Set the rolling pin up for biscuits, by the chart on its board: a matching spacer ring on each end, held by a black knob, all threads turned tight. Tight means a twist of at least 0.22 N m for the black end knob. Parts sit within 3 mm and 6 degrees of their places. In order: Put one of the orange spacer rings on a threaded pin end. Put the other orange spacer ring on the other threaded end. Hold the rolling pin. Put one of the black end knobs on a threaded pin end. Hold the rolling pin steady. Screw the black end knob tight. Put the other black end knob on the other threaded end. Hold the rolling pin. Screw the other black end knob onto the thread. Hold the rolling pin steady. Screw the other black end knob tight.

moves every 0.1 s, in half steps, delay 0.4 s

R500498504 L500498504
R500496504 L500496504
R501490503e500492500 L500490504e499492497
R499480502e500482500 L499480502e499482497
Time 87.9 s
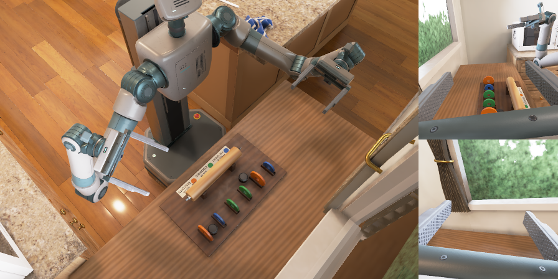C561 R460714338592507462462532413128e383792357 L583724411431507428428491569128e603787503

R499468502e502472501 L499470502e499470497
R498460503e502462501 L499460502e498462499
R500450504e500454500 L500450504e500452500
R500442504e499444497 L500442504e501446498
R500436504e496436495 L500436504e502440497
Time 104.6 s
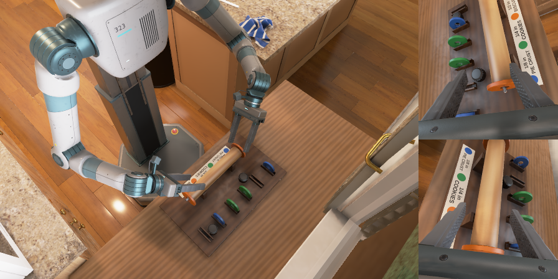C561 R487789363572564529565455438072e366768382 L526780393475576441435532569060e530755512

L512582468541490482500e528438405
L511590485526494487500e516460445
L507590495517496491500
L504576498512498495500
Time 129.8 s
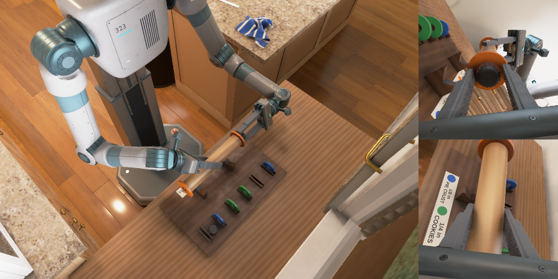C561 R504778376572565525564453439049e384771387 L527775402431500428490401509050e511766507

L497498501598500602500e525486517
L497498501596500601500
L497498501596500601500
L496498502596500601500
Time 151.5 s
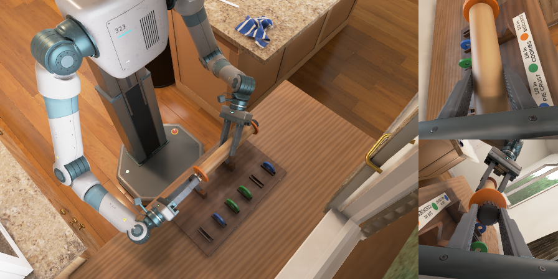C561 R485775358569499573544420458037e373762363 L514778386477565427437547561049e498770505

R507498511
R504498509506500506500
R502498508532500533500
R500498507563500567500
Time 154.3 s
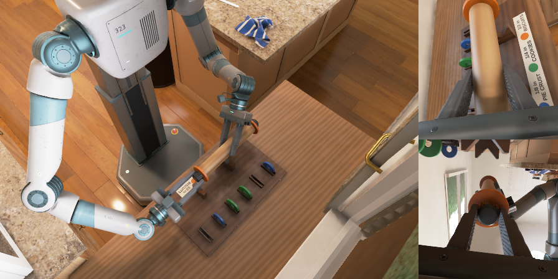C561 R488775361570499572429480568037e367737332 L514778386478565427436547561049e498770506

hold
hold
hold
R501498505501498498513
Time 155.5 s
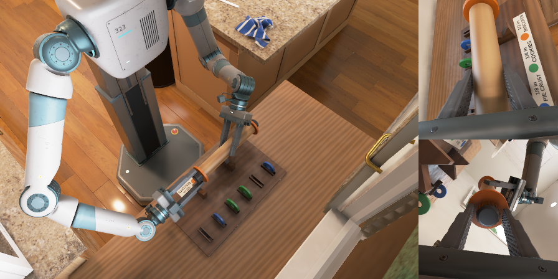C561 R488775361569499572456420540050e370731326 L514778385477564427437547561049e498770506

R499498502407502402500
R498498503407502402500
R498498503407500402500
R501498503407502402500
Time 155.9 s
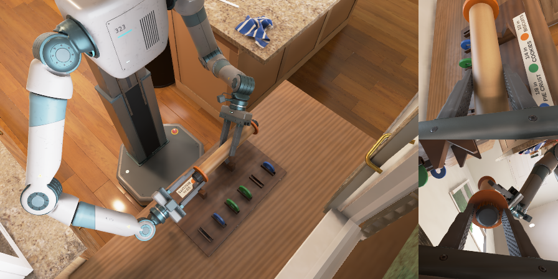C561 R488775361569499573433458562050e369734328 L514778386477564427437547561049e498770506

R501498503407502402500
R501498503407502402500
R500498504407500402500
R499498502407500402500e509538545
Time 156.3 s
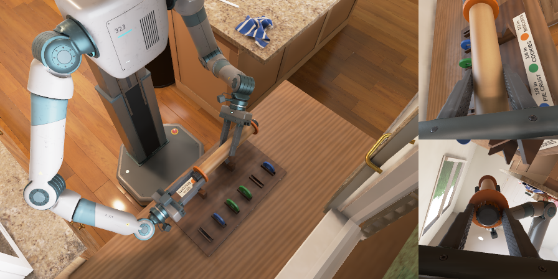C561 R488775361569499573433537564050e367740334 L514778386477564427437547561049e498770506

R498498503407502402500
R499498502407502402500
R500498504407502402500
R501498503407500402500
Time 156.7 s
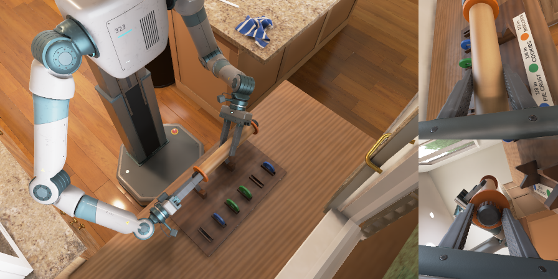C561 R488775361569499573473592527050e367746340 L514778386477564427437547561049e498770506

R501498503407500402500
R499498502407500402500
R500496504407500402500
R498498503407500402500
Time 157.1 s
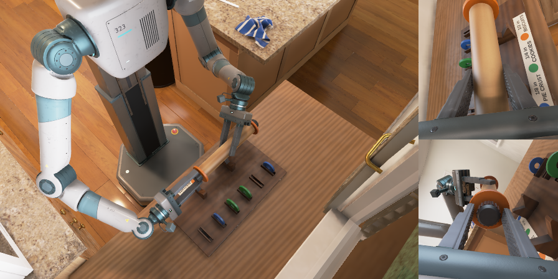C561 R488775361569499573536587467050e368753350 L514778386477564427437547561049e498770506

R501498503406500399500
R499498502412500405500
R499498502437500433500
hold
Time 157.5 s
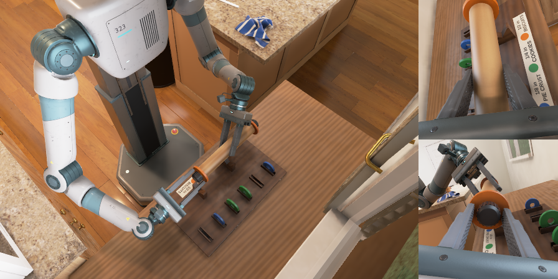C561 R488775361569499573571525434050e370757356 L514778386477564427437547561049e498770506

R499498502490500489500
hold
hold
R501496503500500500481
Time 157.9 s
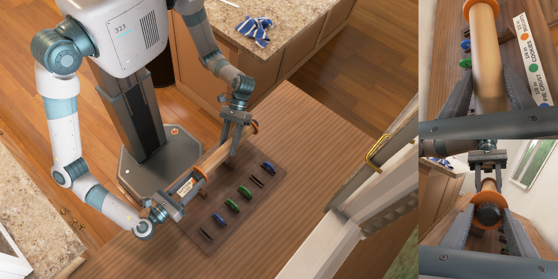C561 R488775361568499573569468435050e373760360 L514778386477564427437547561049e498770506

hold
hold
R498498503
R498498503506500506493
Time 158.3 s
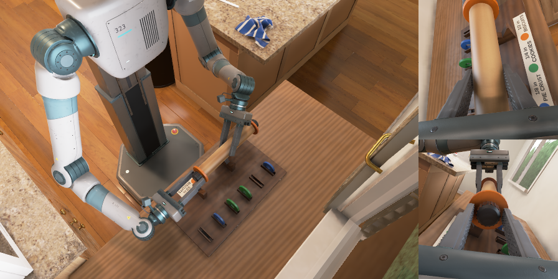C561 R488775361568499573568465436045e373760360 L514778386477564427437547561049e498770506

R498498503531500534504
R499498502561500566500
R499498502585500589500
R499498502593498598500
R498498503595498602500
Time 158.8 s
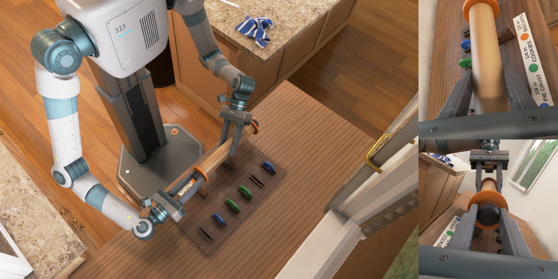C561 R488775361568499573568466435037e373760360 L514778386477564427437547561049e498770506

R498498503595498602500
R498498503595498602500
R498498503595498602500
R499498502597498603500
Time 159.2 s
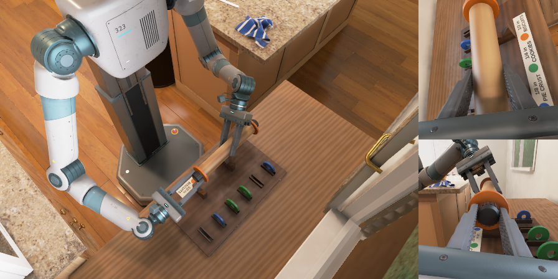C561 R488775361569498573570526434037e371757356 L514778386477564427437547561049e498770506

R499498502597498603500
R499498502595498602500
R498498503595498602500
R498498503595498602500
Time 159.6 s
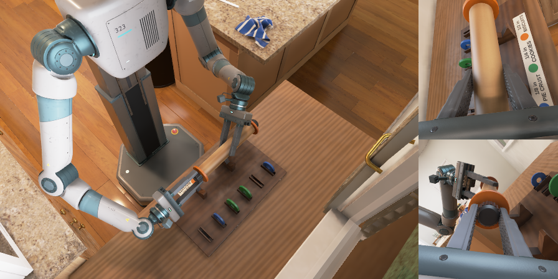C561 R488775361569498572527593476037e367751347 L514778386477564427437547561049e498770506

R498498503595498602500
R499498502595498602500
R499498502595496602500
R498498503595496602500
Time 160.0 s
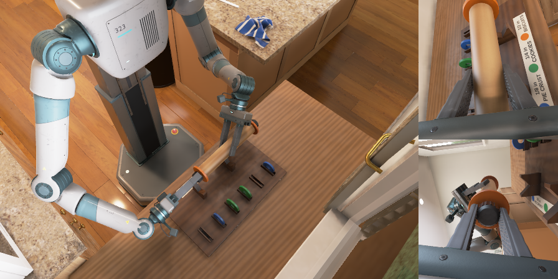C561 R488775361569498572476594525037e367747342 L514778386477564427437547561049e498770506

R498498503595496602500
R498498503595496602500
R498498503595496602500
R498498503596496601500
